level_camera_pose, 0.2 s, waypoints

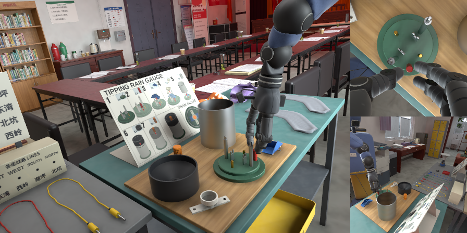R 201 365 673, -18 98 3, 6 -2 100, 17, tips 0 -20 177, 15 19 178, -15 19 178. Camera 456, -4 35 94, 99 12 0
R550591418482598503506498600017t500500500i500500500m500500500

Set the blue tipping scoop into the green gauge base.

R552583420483598505526499596017
